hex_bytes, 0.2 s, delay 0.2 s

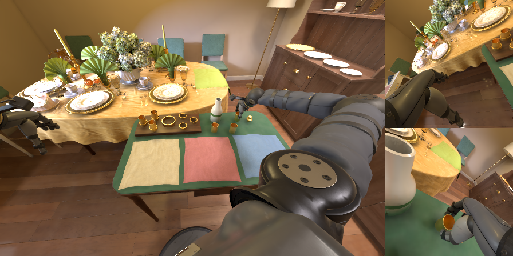R 291 509 628, 0 100 0, 11 0 99, 34, tips 15 21 125, 23 70 126, 6 69 125, -10 40 66, -22 39 60. L -489 333 286, 0 100 0, 39 0 -92, 96, tips 15 12 123, 21 -106 124, 4 -106 125, -13 -107 122, -28 -104 102. Base. Head -38 45. Camera 1356, 0 71 71, 100 0 0

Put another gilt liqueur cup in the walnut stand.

800800800800800800D4780B8B17DC7F67AF7F58007B27F58018007DD8098067ED800800800800800800000800800800800800800800800800800800800800800800800800800800800
